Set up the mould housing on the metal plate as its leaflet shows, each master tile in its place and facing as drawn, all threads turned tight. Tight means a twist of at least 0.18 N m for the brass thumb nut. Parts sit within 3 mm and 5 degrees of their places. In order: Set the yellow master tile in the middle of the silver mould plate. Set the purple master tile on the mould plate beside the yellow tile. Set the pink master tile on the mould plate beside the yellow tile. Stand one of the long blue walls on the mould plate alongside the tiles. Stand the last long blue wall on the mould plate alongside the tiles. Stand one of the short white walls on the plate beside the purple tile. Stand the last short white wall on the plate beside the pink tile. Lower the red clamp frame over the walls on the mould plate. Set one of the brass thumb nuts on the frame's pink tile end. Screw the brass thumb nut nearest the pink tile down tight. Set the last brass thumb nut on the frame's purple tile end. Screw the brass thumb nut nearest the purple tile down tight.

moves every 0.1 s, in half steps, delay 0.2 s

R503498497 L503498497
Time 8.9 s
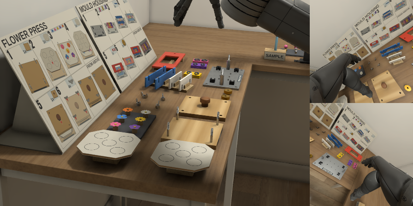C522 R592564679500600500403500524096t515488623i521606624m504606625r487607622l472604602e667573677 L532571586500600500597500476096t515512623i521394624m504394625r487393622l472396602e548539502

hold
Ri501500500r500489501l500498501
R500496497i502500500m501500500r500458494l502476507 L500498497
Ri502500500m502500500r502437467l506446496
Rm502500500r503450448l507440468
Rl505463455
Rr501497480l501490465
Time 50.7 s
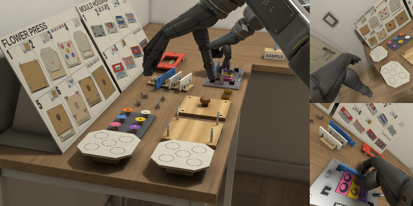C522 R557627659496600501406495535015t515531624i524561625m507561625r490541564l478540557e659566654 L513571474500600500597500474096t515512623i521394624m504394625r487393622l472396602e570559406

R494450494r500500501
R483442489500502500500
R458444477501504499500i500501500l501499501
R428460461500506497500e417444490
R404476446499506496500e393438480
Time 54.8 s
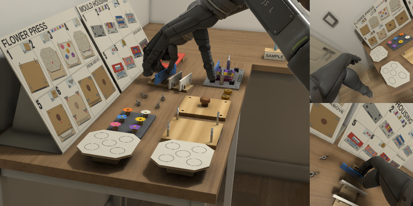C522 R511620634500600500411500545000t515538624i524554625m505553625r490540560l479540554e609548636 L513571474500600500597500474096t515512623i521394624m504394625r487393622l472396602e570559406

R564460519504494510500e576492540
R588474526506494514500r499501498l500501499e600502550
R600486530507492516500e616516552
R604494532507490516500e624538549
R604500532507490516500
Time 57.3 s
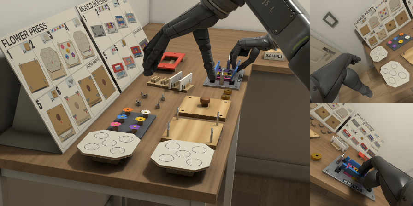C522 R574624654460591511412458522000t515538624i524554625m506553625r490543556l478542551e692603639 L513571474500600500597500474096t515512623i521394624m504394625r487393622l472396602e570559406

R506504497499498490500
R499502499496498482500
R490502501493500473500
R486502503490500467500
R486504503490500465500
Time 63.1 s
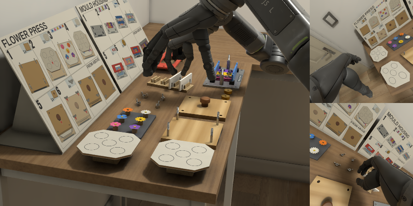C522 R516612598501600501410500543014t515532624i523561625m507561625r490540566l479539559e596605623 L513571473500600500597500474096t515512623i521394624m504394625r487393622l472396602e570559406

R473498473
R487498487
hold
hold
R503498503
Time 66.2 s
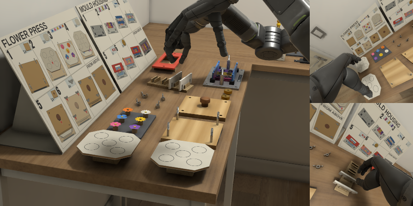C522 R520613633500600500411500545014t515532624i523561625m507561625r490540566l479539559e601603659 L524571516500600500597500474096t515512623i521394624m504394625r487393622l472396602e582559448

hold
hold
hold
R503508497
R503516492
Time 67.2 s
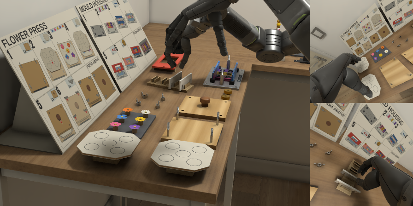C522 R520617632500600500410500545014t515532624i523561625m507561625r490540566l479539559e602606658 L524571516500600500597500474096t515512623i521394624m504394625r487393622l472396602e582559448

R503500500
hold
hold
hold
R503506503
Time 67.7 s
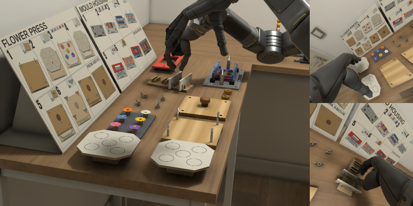C522 R521618632500600500411500545014t515532624i523561625m507561625r490540566l479539559e602606658 L524571516500600500597500474096t515512623i521394624m504394625r487393622l472396602e582559448

R504514504
R504522504
R504522501
R503520500
R501512501t500502500i500499500m500498500
R501508501t500504500i500497500m500496500
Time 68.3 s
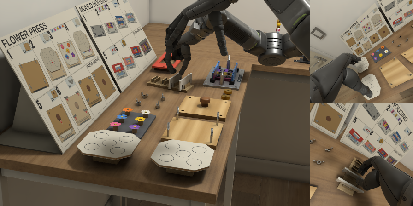C522 R521623632500600500411500545014t515532624i523561625m507561625r490540566l479539559e604609659 L524571516500600500597500474096t515512623i521394624m504394625r487393622l472396602e582559448

R501504501m500496500
Rt500503500i500496500m500495500
Rt500503500i500496500m500495500
Rt500503500i500496500m500495500
Rt500501500i500496500m499500500
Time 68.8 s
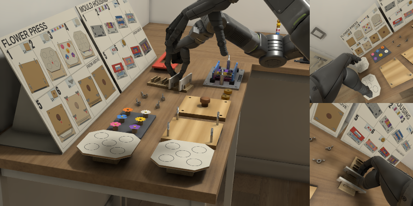C522 R521625632500600500411500545005t515536624i523557625m507556625r490540566l479539559e604610659 L524571516500600500597500474096t515512623i521394624m504394625r487393622l472396602e582559448

Rt500499500i500496500
Rt500504499i500499500m499497499
Rt501512496i499497498m500493497r500500497l500500498
R503496500t502518494i498494497m500491496l501500497
R503488500t502517494r500500497
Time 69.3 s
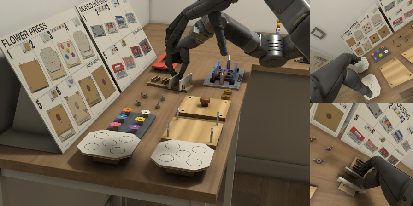C522 R521625632500600500411500545002t515537624i524554626m506554625r490540566l479539559e604610659 L524571516500600500597500474096t515512623i521394624m504394625r487393622l472396602e582559448

R503470500i499493497m499491496r500500497l501501497
R503452503r500500497
R507438507500494500500r500500497l500500498
R515434513500486500500i498493497r500500497l500500498
R529444527500470500500
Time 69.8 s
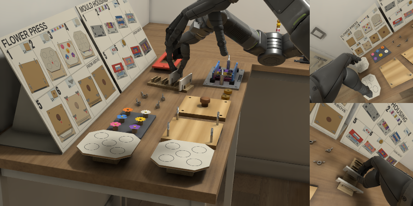C522 R521618632500600500410500544000t515539624i524554625m507553625r490540561l479540555e602606659 L524571516500600500597500474096t515512623i521394624m504394625r487393622l472396602e582559448

R544464539500454500500r500501497l500501498
R552482547500444500500
R555492550499442499500e563502564
R555496550499440499500r499501499l500501499
R555498550500438500500
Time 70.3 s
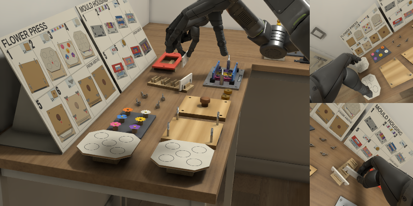C522 R530608641500600501400500509000t515539624i523554625m507553625r490541557l479541552e613604672 L524571516500600500597500474096t515512623i521394624m504394625r487393622l472396602e582559448

R553498549499438501500
R553498549499440499500r500501499
R555498547499440499500
R555500547500440500500
R555498550500440500500
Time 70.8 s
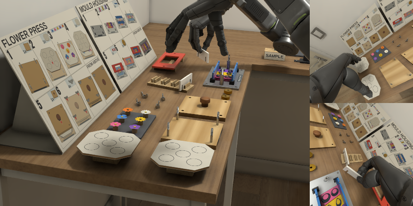C522 R544608654500600500410500456000t515539624i523554625m507553625r490542556l478542551e627603683 L524571516500600500597500474096t515512623i521394624m504394625r487393622l472396602e582559448

R555498550500438500500
R555500547500438500500
R553506546501440499500e520474517
R548516543501446499500e525466523
R542526537500454500500e527468521
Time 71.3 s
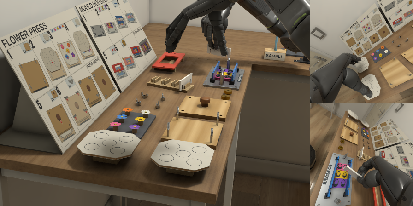C522 R558608666500600499447499415000t515539624i523554625m507553625r490543556l478542551e633600687 L524571516500600500597500474096t515512623i521394624m504394625r487393622l472396602e582559448

R527528521500470500500e518482513
R513520510e511492506
R504514501500496500500e504498501
R503508500
hold
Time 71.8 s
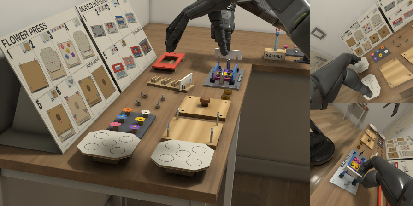C522 R565614673500600500473500404000t515539624i523554625m507553625r490543556l478542551e638595691 L524571516500600500597500474096t515512623i521394624m504394625r487393622l472396602e582559448

hold
hold
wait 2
R500498497
hold
hold
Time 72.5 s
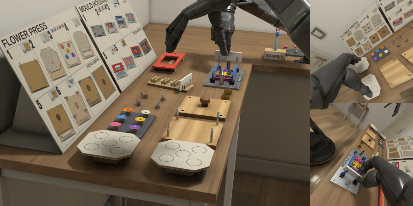C522 R565615673500600500474500404000t515539624i523554625m507553625r490543556l478542551e639596691 L524571516500600500597500474096t515512623i521394624m504394625r487393622l472396602e582559448

hold
R503502497497490500500
R503506497496484501500
R503506497496488501500
R504502499
R509498497500498500500
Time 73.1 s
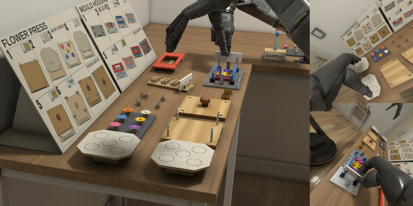C522 R565617673499600498480498402000t515539624i523554625m507553625r490543556l478542551e637596690 L524571516500600500597500474096t515512623i521394624m504394625r487393622l472396602e582559448

R510498496
R504500499
R497502500
R496502501t501515494i499494498m499491495r500501500
hold
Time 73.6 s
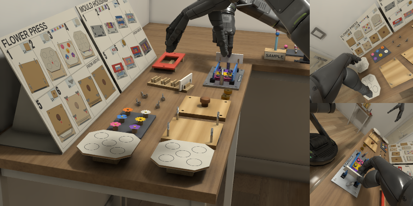C522 R566617672499600497482497402000t515539624i523554625m507553625r490543556l478542551e638597690 L525571516500600500597500474096t515512623i521394624m504394625r487393622l472396602e582559448

R501498499
hold
R501498499503500500500
R500502494514500497500
R497506489527500493500
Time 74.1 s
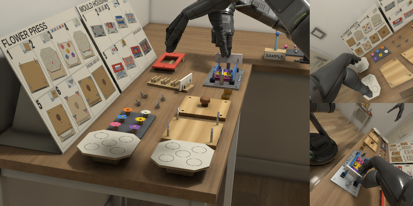C522 R566617672500600497482497402000t516539624i524554625m507553625r490543556l478542551e637597690 L524571516500600500597500474096t515512623i521394624m504394625r487393622l472396602e582559448

R497508486534500492500
R499510487537500492500e486482500
R500512489537500492500e484476501
R500516489533502490500e486476500
R500516489521502493500e489482500
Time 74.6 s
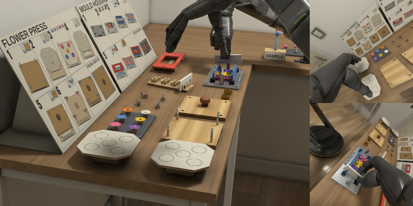C522 R565619671506597523483524405000t515539624i523554625m506553625r490543556l478542551e633593689 L524571516500600500597500474096t515512623i521394624m504394625r487393622l472396602e582559448

R500516492e499492501
R503514494496500501500e504502501
R504512499489500503500t502513496m499488494e511506503
R506506503477500505500
R506504509469500508500
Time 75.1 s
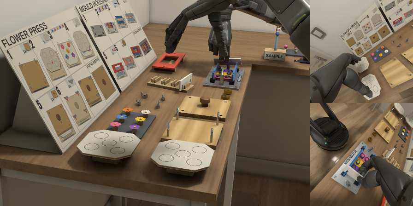C522 R564622668509594534483535408000t515539623i524555625m507553625r490543556l478542551e633591689 L524571516500600500597500474096t515512623i521394624m504394625r487393622l472396602e582559448

R506508511465500510500
R507512513465500510500
R507516513469500508500
R508518511474500505500
R507518507484498501500
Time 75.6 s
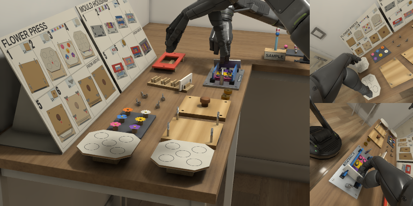C522 R564623669501600507481507402000t515538624i524554625m507552625r490543556l478542551e639594691 L525571516500600500597500474096t515512623i521394624m504394625r487393622l472396602e582559448

R507518504
hold
hold
R510500504
R511486509
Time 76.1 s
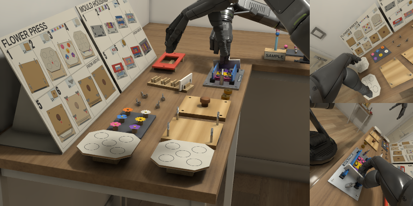C522 R564623670498600498482497402000t515538624i523554625m507552625r490543556l478542551e639595691 L524571516500600500597500474096t515512623i521394624m504394625r487393622l472396602e582559448

R511472511499500499500t502515495m498491495
R508460511
R506462509
R504472504
R503484503
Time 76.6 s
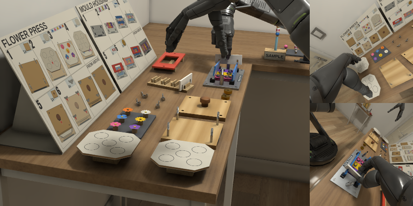C522 R566617672499600497482497402000t516538624i524554625m506551624r490543556l478542551e639592692 L525571516500600500597500474096t515512623i521394624m504394625r487393622l472396602e582559448

R501490501
hold
hold
Rt501516494m499493496
hold
hold
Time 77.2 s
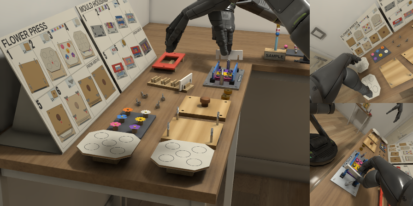C522 R566615673499600497482497402000t516538624i524554625m506551624r490543556l478542551e639591692 L524571516500600500597500474096t515512623i521394624m504394625r487393622l472396602e582559448

R503508494511492506500
R503516492520484511500
R503514494514488509500
R500506497506496503500
R496500501
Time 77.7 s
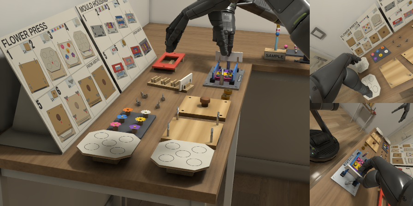C522 R566617672494600505489505401000t516538624i524554625m506552624r490543556l478542551e640592692 L524571516500600500597500474096t515512623i521394624m504394625r487393622l472396602e582559448

R493498501
R500500500
R506502497
R507500499
hold
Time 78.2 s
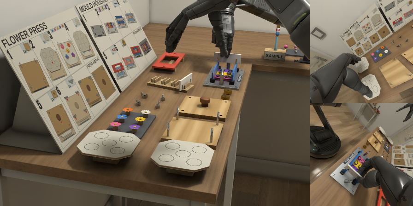C522 R565618672494600506489506401000t516538624i524554625m506552624r490543556l478542551e639592692 L524571516500600500597500474096t515512623i521394624m504394625r487393622l472396602e582559448

hold
hold
R500502494514500497500
R500506489528500492500
R499510484535500490500
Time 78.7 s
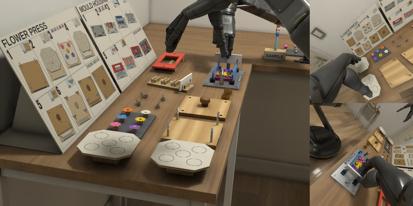C522 R566618672495599510489509401000t516538624i524554625m506552624r490543556l478542551e639592692 L524571516500600500597500474096t515512623i521394624m504394625r487393622l472396602e582559448

R499510484535500490500t500516494m500494497e475488494
R499510487535500490500
R500508489534500492500
R499506487521500496500
R499504487
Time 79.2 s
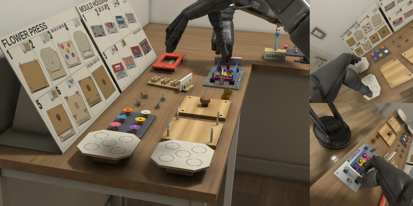C522 R565621670504591541491541409000t515538624i524554625m507552625r490543556l478542551e633590690 L524571516500600500597500474096t515512623i521394624m504394625r487393622l472396602e582559448

R499504490496500501500
R500504492489500503500
R503504500477500505500
R504506507469500508500
R504510510465498510500
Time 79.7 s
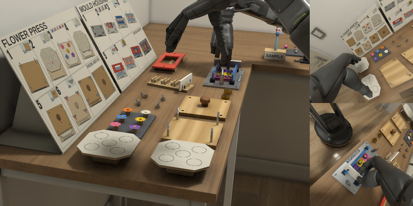C522 R565622668502593537491537407000t515538624i524554625m507552625r490543556l478542551e633591690 L524571516500600500597500474096t515512623i521394624m504394625r487393622l472396602e582559448

R504510510465498510500
R504510510469500508500
R503512509473500507500
R501508504484500504500
R503502500
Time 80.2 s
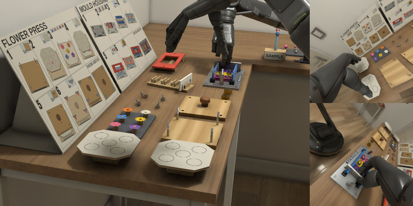C522 R565625670495599509489508401000t515538624i524554625m507552625r490543556l478542551e640594692 L524571516500600500597500474096t515512623i521394624m504394625r487393622l472396602e582559448

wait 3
Rt500508498i499496499m499497499
Rt500499500i500499500m500499500
Ri500501500m500501500
Rt500499500i500502500m500502500
Rt500499500i500503500m500503500
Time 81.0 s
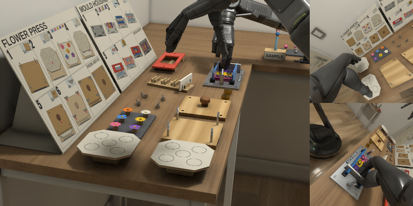C522 R565626670494600507489506401002t515536625i524555626m506552625r490543556l478542551e641595692 L524571516500600500597500474096t515512623i521394624m504394625r487393622l472396602e582559448

Rt500498500i500503500m500503500
Rt500496500i500504500m500503500
Rt500498500m500505500r500498502l500499501
Rr500498504l501497503
Rm500503500r500498507l501498505
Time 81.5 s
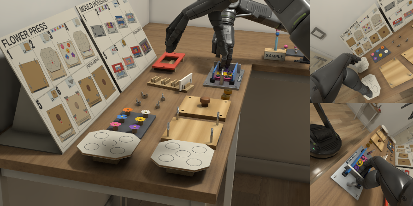C522 R565626670494600507489506401010t515533625i524559625m506556625r490543556l478542551e641595692 L524571516500600500597500474096t515512623i521394624m504394625r487393622l472396602e582559448

Rl500499503
Rl500500502
R501486499r500500502l500500502
R501468499r500500502
R500448497499502501500r500500502l501500502
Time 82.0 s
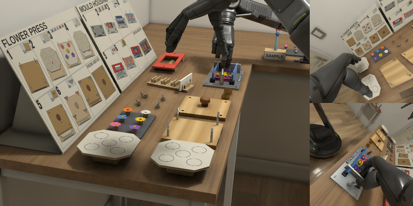C522 R565626670494600507489506401013t515533625i524560626m506560625r490541563l478539556e641595692 L524571516500600500597500474096t515512623i521394624m504394625r487393622l472396602e582559448

R497432494500506500500l501500502
R489436486499518499500i500501500m500501501
R478454472499536499500l500500501e492482500
R469474463499548499500m500501500
R464486457497556500500
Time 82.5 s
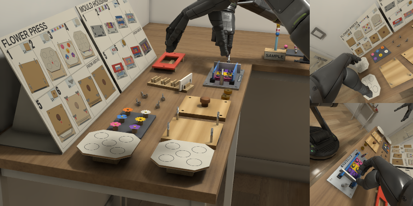C522 R563612668495600506480505402013t515533625i524561625m506561625r490541566l479539559e638590692 L524571516500600500597500474096t515512623i521394624m504394625r487393622l472396602e582559448

R464494454497560500500
R462498453497560500500
R462498453497560500500
R462496456496560501500
R462496456497560503500
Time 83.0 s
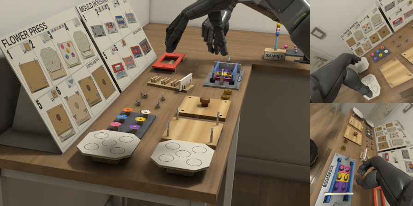C522 R553610656500600506434505425014t515533625i524561626m506561625r490541566l479539559e635591691 L524571516500600500597500474096t515512623i521394624m504394625r487393622l472396602e582559448

R462498453497560503500
R462498453497560500500
R464498454496560501500
R462498456497562503500
R464498454497562503500
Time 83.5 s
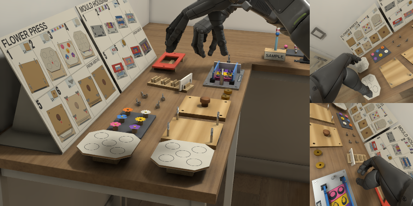C522 R543610644502600503405503470014t515533625i524561626m506561625r490541566l479539559e626591686 L524571516500600500597500474096t515512623i521394624m504394625r487393622l472396602e582559448

R464498454499560501500e437494458
R464502454499560501500e434494453
R466512460500556503500e438500449
R471526464500548503500
R480530474500534503500
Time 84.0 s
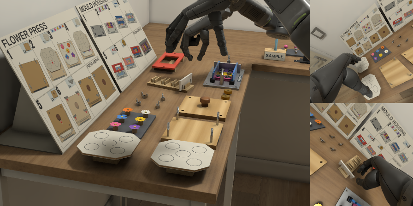C522 R533611632501600500403501524014t515533625i524561626m506561625r490541566l479539559e610591675 L524571516500600500597500474096t515512623i521394624m504394625r487393622l472396602e582559448

R492526489499518501500
R500516497
R501510501
R501504501500500500500
R501502501
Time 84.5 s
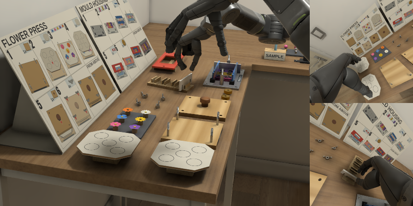C522 R529617628500600500410500544014t515533625i524561626m506561625r490541566l479539559e606594669 L524571516500600500597500474096t515512623i521394624m504394625r487393622l472396602e582559448

hold
hold
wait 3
R503498503
hold
hold
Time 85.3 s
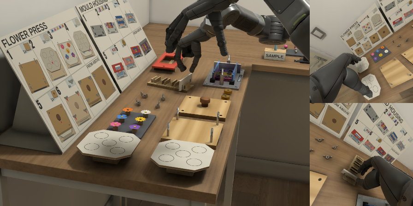C522 R529618628500600500410500544014t515533625i524561626m506561625r490541566l479539559e606594669 L524571516500600500597500474096t515512623i521394624m504394625r487393622l472396602e582559448

hold
R504506501500502500500
R504516501
R503522503500502500500
R501522501
R501520501
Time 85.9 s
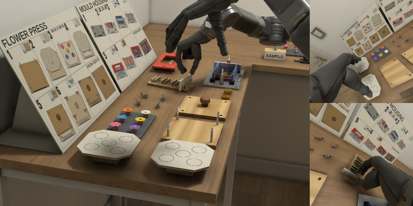C522 R529621628500600500411500545014t515533625i524561626m506561625r490541566l479539559e606596670 L524571516500600500597500474096t515512623i521394624m504394625r487393622l472396602e582559448

R501514501t500503500i500497500m500498500
R503506503t500506500i500495500m500495500
R504504501i500494500
R503500500t500505500i500494500m500495500
Rt500505500i500494500m500495500
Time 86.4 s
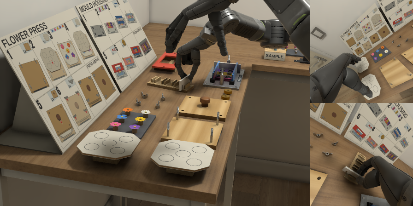C522 R529625628500600500411500546005t515537625i524557626m507557625r490541566l479539559e607598670 L524571516500600500597500474096t515512623i521394624m504394625r487393622l472396602e582559448

Rt500500499i500499499m500495500
Rt500506498i499496498m500498499
Rt501513495i498494497m499497497r500500498l500500498
Rt502520493i498491497m499494496r500500497l501500497
Rt502519493m499493496
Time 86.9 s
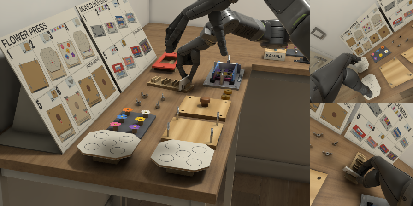C522 R529625628500600500411500546001t515538625i524554625m507555625r490541565l479539559e607598670 L524571516500600500597500474096t515512623i521394624m504394625r487393622l472396602e582559448

R501494501r500500497l501501497
R501488501i498490496r500500497
R501474501l500500498
R504458501r500500497l500500498
R507440501499504501500
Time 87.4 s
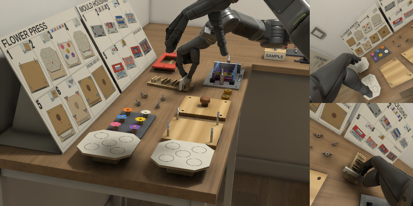C522 R529622628500600500411500545000t515539624i524554626m506555625r490540561l479540555e607597669 L524571516500600500597500474096t515512623i521394624m504394625r487393622l472396602e582559448

R511432503499510501500e487464498
R523444509500524500500r500501498l500501498e487466496
R534462512500538500500e492468497
R542478515500548500500e494466503
R548490517500554500500r499501499l500501499e497458506
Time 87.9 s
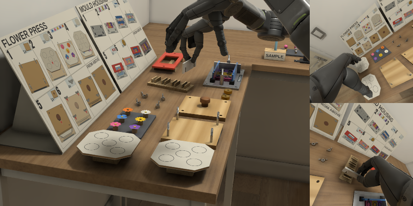C522 R533609629500600500420500560000t515539624i525554626m506555625r490541557l478541552e604589669 L524571516500600500597500474096t515512623i521394624m504394625r487393622l472396602e582559448

R551496517500556500500e501430513
R548496517500556500500e506402514
R549498519500556497500r500501499e507396507
R549498519499556499500e510408502
R549498519499558499500e510420496
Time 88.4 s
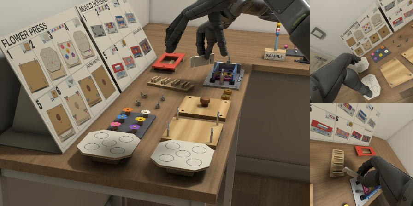C522 R545608634500600500458500591000t515539624i525554626m506555625r490542556l478542551e605569672 L524571516500600500597500474096t515512623i521394624m504394625r487393622l472396602e582559448

R549498519500558500500e510430493
R549500519500556500500e510444493
R548508517499554499500e507460493
R541520513499546499500e504476496
R531528509500536500500e500486494
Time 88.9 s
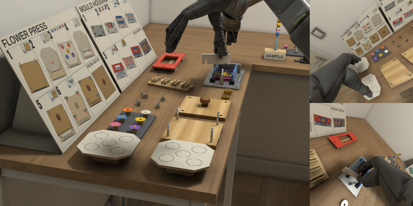C522 R558609638500600500508500600000t515539624i525554626m506555625r490543556l478542551e608553671 L524571516500600500597500474096t515512623i521394624m504394625r487393622l472396602e582559448

R518528507500522500500e499494496
R510518504e500494497
R507514501499502499500e496494493
R503504500e499486493
R501500501e500486492
